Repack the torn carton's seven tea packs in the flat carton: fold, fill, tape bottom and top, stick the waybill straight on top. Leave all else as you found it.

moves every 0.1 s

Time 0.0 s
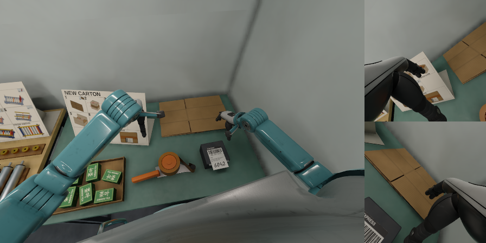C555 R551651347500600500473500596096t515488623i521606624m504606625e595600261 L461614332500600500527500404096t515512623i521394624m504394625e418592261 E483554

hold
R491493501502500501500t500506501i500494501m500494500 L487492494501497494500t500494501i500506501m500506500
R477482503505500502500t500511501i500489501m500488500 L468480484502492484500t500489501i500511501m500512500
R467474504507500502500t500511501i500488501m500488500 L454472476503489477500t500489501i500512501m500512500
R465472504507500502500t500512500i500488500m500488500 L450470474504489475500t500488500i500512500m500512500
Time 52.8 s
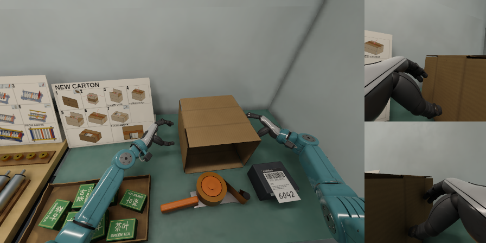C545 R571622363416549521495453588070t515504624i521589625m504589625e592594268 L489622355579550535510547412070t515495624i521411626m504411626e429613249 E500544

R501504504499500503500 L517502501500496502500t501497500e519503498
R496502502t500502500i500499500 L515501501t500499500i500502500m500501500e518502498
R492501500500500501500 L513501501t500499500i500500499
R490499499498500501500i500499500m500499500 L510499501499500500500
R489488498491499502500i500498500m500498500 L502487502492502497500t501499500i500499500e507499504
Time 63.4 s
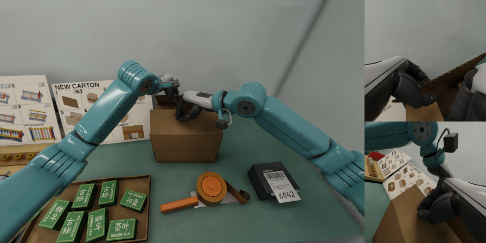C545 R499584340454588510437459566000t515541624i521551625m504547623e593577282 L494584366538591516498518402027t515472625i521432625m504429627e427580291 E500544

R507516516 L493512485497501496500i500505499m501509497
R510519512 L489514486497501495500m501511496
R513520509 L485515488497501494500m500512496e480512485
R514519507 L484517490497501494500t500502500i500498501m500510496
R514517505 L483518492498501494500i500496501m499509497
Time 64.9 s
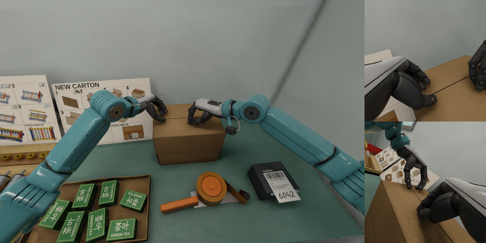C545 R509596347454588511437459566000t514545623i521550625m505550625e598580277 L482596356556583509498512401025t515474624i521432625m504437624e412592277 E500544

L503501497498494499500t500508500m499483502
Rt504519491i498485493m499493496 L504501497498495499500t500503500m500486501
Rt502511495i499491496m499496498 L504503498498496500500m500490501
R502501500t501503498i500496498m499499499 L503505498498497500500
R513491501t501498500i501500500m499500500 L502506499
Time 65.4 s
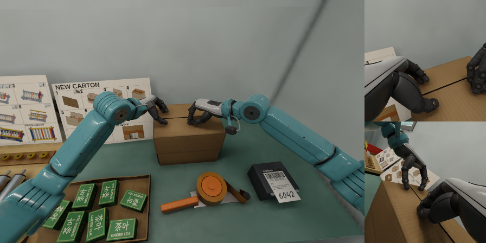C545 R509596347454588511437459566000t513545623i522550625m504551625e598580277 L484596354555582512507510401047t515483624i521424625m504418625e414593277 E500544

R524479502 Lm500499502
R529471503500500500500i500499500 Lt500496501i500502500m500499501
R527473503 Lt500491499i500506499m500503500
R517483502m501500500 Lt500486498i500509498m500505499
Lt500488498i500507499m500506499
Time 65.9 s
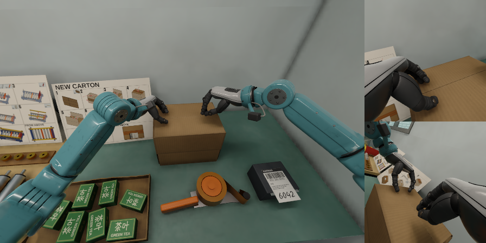C545 R521585347454588511437459566000t514542623i523551626m503551625e605573276 L484595354556582512507510401038t517476623i521429624m504417625e414593277 E500544

Rm501499500 Lt499496500i500501500
Lt498503501i500497501
Lt498506501i500495501m500504500
Lt498507501
R500500501i499498499 Lt498507501i500497500
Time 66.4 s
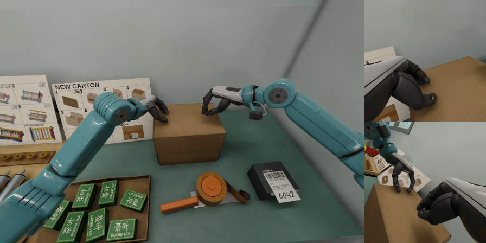C545 R522584347454588511437459566000t514542623i523551626m504550625e605573276 L484596354556582512507510401033t517472623i521428625m505421624e414593277 E500544

Lt498507501i500498500
Rt501502500 Lt498507501i500498500m499500501
Lt498507501
hold
R500501501 Lt498506501
R500499501 L501506500i500499500
R500495500e497499499 Le500496497
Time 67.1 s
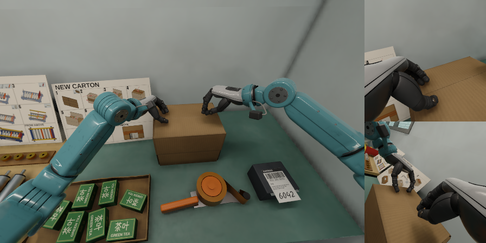C545 R522584348454588511437459566000t514542623i522551625m504551625e605573276 L484595354556582512507510401038t517477624i521425625m504423625e414593277 E500544

R500489500e494497497 Le500492494
R500486500e492494496 L500506500e501489491
R500485500e492492496 Le502489491
R500485500e492491497 L500506500e502488491
R500487500e492492497 Le502489492
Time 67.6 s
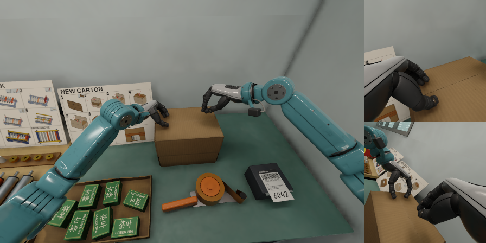C545 R522584350454588511437459566000t514542623i522551625m504551625e601577277 L484603357556582512507510401039t517478624i521425625m504423625e415595276 E500544

R500490501e493495498 L500505500e502492494
R500495501e494500499 Le502496497
R500499501e496502500
Lt498504500
hold
hold
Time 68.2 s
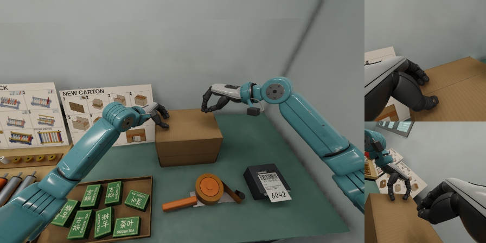C545 R522585351454588511437459566000t514542623i522551625m504551625e599580278 L484606358556582512507510401040t517478624i521425625m504423625e415596275 E500544

R500507489502487497500t501499500i500501500m500502500
R499513478503474495500t500488501i501511502m500508501
R499516473504469495500t500476501i502522501m500520502
R499516473504468495500t500475500i500523500m500522500
R499516472504468494500i499517499m500515499
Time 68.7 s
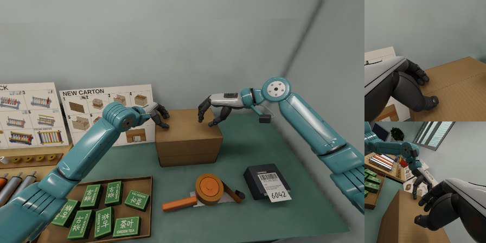C545 R522591340459591498413462532030t514523624i523569627m504567627e597579279 L484606358556582512507510401040t517479624i521425625m504423625e415596275 E500544

R499515473504468494500t501492500i498509499m500510499
R499515473504469494500t501498500i498503499
R499516472503469494500
R499516472503469494500
R498516472503468494500
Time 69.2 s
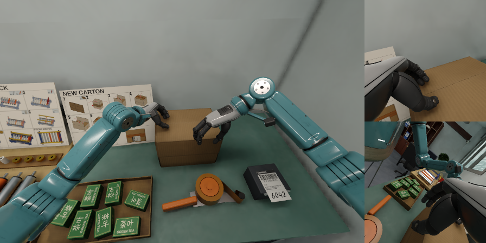C545 R521600325475596485407472476046t515516624i521577625m504577626e591579283 L484606358556582512507510401040t517479624i521425625m504423625e415596275 E500544

R497517472504468494500
R497517474504469494500
R495519475504469494500
R492521477504469494500e483491512
R489524479504469494500e483483515
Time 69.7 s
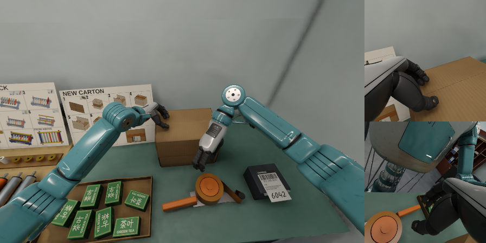C545 R520609312493598483430483430046t515516624i521577625m504577626e582577288 L484606358556582512507510401040t517479624i521425625m504423625e415596275 E500544

R488526481504470494500e478483516
R486528482503469494500e472487514
R485529483504469494500e466490512
R484529484504469494500e464491509
R485529484504470495500e461495506
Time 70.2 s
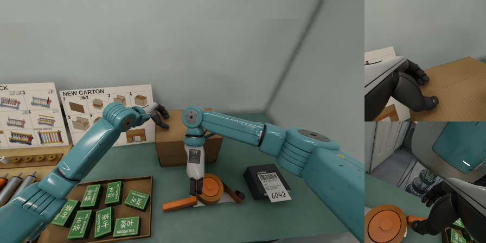C545 R514623302511599492479495402046t515516624i521577625m504577626e567571295 L484606358556582512507510401040t517479624i521425625m504423625e415596275 E500544

R485529484504470495500e460496503
R486527484504471495500e462499500
R491517491503482497500
R497506497501494499500
hold
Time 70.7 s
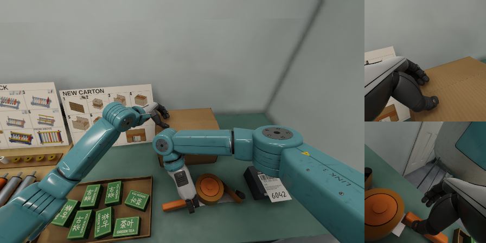C545 R508635296520598505523500403046t515516624i521577625m504577626e552570296 L484606358556582512507510401040t517479624i521425625m504423625e415596275 E500544

R500500500500500500500
R499502500
R500511501500501500500
R500521501500502500500
R500525501
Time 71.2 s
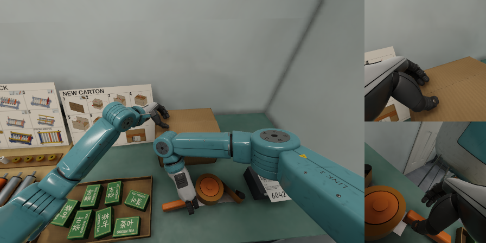C545 R508640296520598505522500402046t515516624i521577625m504577626e551572295 L484606358556582512507510401040t517479624i521425625m504423625e415596275 E500544

R500523501500501500500e494517490
R499521501
R500520500
R500512501
R500504500
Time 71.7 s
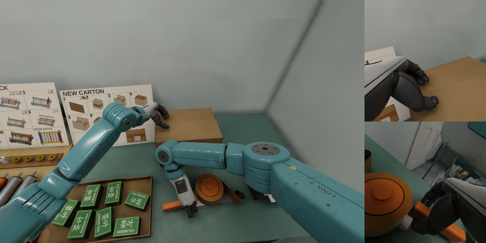C545 R508650296521598504521500402046t515516624i521577625m504577626e548579291 L484606358556582512507510401040t517479624i521425625m504423625e415596275 E500544

hold
Rt500503500i500498500m500496499
Rt500506500i500495500m500494499
hold
Ri500496500m500495500
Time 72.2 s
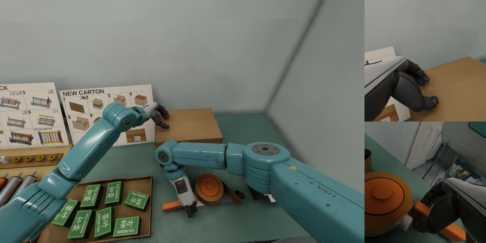C545 R508650296520598505521500402037t515521624i521573625m504572625e548579291 L484606358556582512507510401040t517479624i521425625m504423625e415596275 E500544

Rt500503500i500496500m500496500
Ri500496500m500496500
Rt500503500i500496500m500496500
Rt500503500i500496500m500496500
Rt500503500i500496500m500496500
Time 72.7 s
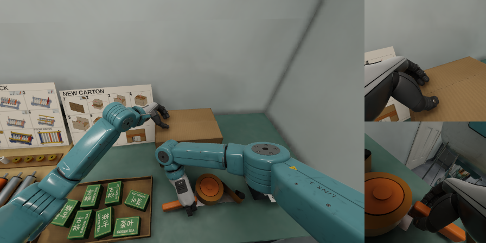C545 R508650296520598505521500402028t515524624i521568625m504566625e548579291 L484606358556582512507510401040t517479624i521425625m504423625e415596275 E500544

Rt500503500i500496500m500496500
Rt500503500i500496500m500496500
Rt500503500i500496500m500501500
Rt500504500i500496500
Ri501500500
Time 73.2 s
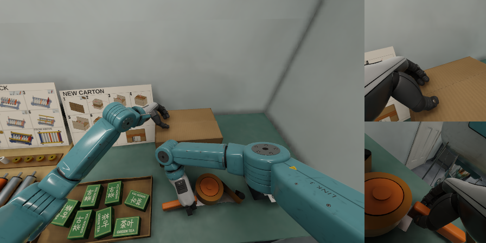C545 R508650296520598505521500402021t515528624i521563625m504564625e548579291 L484606358556582512507510401040t517479624i521425625m504423625e415596275 E500544

Rt500508498i500494498m500496499
Rt501517495i500488496m500492498
Rt503525490i499482493m500489496
Rm501492497
Rt503525491i499482493m501491497
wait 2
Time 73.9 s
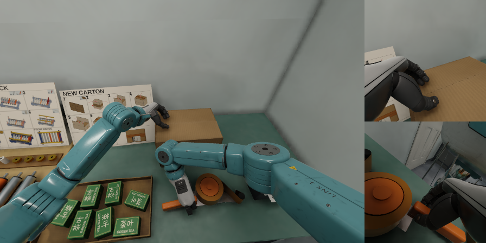C545 R508650296520598505521500402016t516530624i522561625m505561625e548579291 L484606358556582512507510401040t517479624i521425625m504423625e415596275 E500544

R497486500498500508500
R494472500496500517500
R494465500495500520500
R494465499495500520500
R496467499496500520500
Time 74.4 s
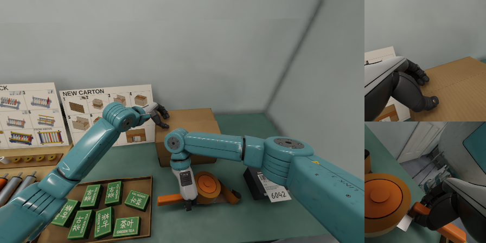C545 R504639295498600499521500402016t516529624i522560625m505561625e561576293 L484606358556582512507510401040t517479624i521425625m504423625e415596275 E500544

R498469500496500520500t503527490i498484494
R501471501495500520500e529496499
R502473501495500520500e528497497
R504474501495500520500
R506474501495500520500
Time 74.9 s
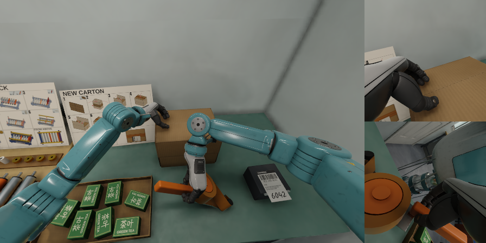C545 R503622295458590491521500402016t516529624i520561625m505560624e577575291 L484606358556582512507510401041t517479624i521425625m504423625e415596275 E500544

R507474502496500519500
R509474503496501518500
R510472504499506515500
R512470507501512510500t500527490m500494498
R515471511503519505500e535490487
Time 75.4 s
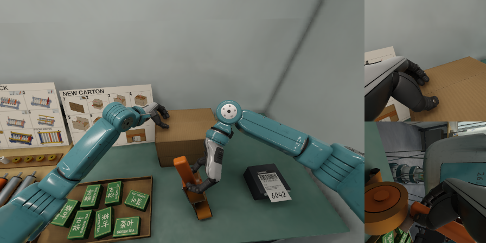C545 R506608296434574492515502401016t518530624i520561625m505560624e591575285 L484606358556582512507510401041t517479624i521425625m504423625e415596275 E500544

R518475514504524503500e539488483
R522481518504526504500e539491477
R526487523503526506500t498526490i500482493e536494473
R529490527503526507500e534493471
R531490529504526506500
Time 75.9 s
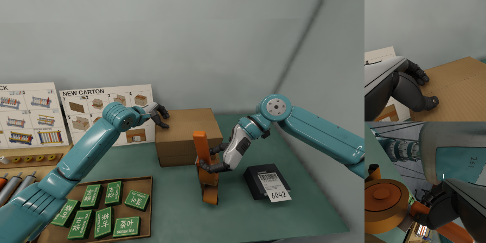C545 R519597309432567531465507407016t518530624i521561625m504560625e611571273 L484606358556582512507510401041t517479624i521425625m504423625e415596275 E500544

R533491532505525506500
R535491534506524505500
R535489534506523505500
R534485534506522504500
R533481533506521504500
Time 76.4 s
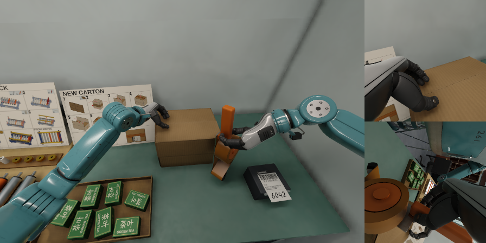C545 R538591328447556564428510432016t518530624i521561625m504560625e622566259 L484606358556582512507510401041t517479624i521425625m504423625e415596275 E500544

R532477533507520503500
R532476533507518503500e509486491
R531476533507517503500
R531475532508517503500t497526490
R529475532509517503500
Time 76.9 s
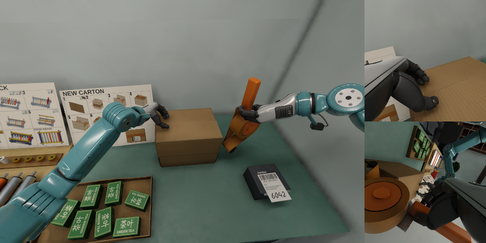C545 R557578346469544585409512461016t518530624i521561625m504560625e626560255 L484606358556582512507510401041t517479624i521425625m504423625e415596275 E500544

R526477531508516503500
R521479530507516504500
R516481529507515506500
R512484527506513507500
R507491517504508504500
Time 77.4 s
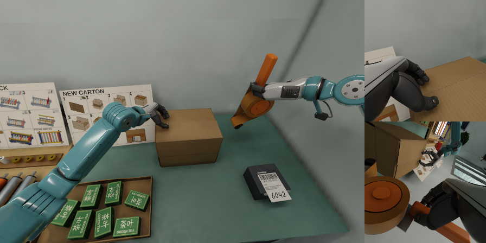C545 R569567362491531595401506489016t517530624i521561625m504561625e625560256 L484606358556582512507510401041t517479624i521425625m504423625e415596275 E500544

hold
R499499500501501500500
hold
hold
R500500500500500499500 L501505499
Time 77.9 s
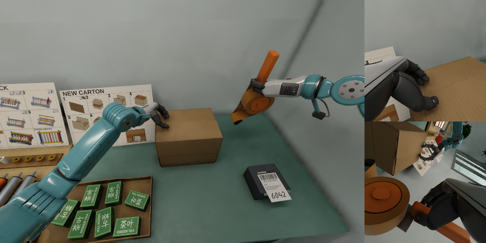C545 R569566363494529596400505492016t516530624i521561625m504561625e625560257 L484606358556582512507510401041t517479624i521425625m504423625e415596275 E500544

R501500500
R501499500 L502505500 B500502500
R502499501 L503505500 B500503499
R502499501 L503505500 B499504499
R504499502 L504505500499499500500 B499505499
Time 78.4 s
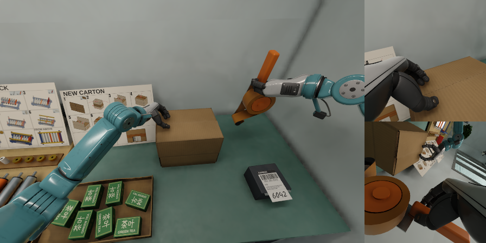C545 R570566363494529595400505492016t516530624i521561625m504561625e625560257 L485606358556582512507510401041t517479624i521425625m504423625e416596275 E500544

R505499502 L505505500 B499506498
R505499502t497525490 L505505500 B499507498
R506500502500499500500 L507505500 B499508498
R507500502 L507505500 B499509498
R507500503 L508505501 B499509497
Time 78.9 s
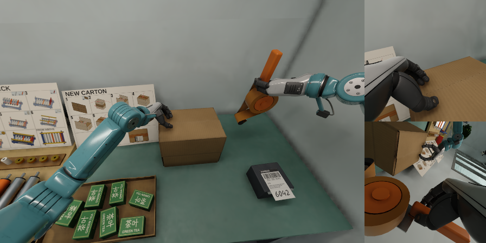C545 R573566365493529595401505491016t516530624i521561625m504561625e625561257 L488606358556582513508510401041t517479624i521425625m504422625e418596276 E500544

R508499503 L508505501499499501500 B499510497
R509499503500499499500 L510505501 B499511497
R509499503e500498501 L510505501499499500500 B499513497
R509499504e500498501 L511505501 B498513497
R511499504e500500501 L511505502 B498513496
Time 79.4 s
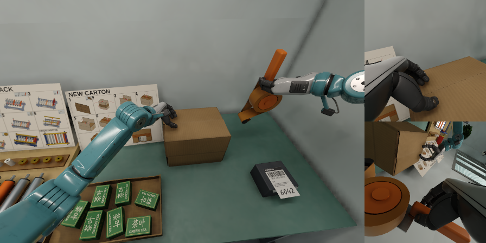C545 R578566366492529595401506490016t516530624i521561625m504561625e625561257 L493606359556582513510509401041t517480624i521425625m504423625e422596277 E500544

R512499504500499500500e499501501 L512505501499499500500 B498514496
R511500504e499501502 L512505501 B498515496
R511499505e499501502 L513505501499499500500 B498515496
R512499505e498501503 L513505502499499501500 B499516496
R512499505501499500500e498500503 L513504502 B499516496
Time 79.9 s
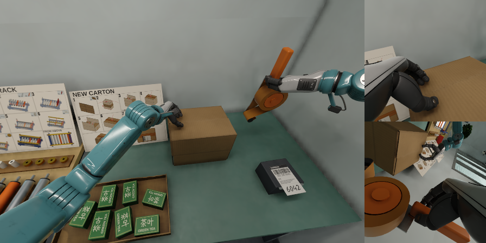C545 R583566368491529595401505489016t516530624i521561625m504561625e623561258 L498606360556582514511509401041t517479624i521425625m504422625e427596279 E500544

R511500505 L513504502499499500500 B498516496
R512500504500499500500 L513504502 B498516496
R513499504 L513504502 B498516495
R513499505500499499500 L513505502500499501500 B498517495
R513500505 L514505502 B498517496
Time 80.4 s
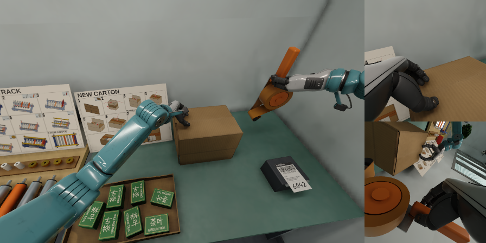C545 R591566371489529595401505487016t516530624i521561625m504561625e623562261 L506606361555582515513509401041t517480624i521425625m504423625e434595281 E500544

R512499505 L514505502499499500500 B498516496
R512499505500499500500 L513505502499499500500 B498516496
R512499505 L513505502 B498516496
R511500505 L513504502499499500500 B498515496
R511499505 L512504502 B498515496
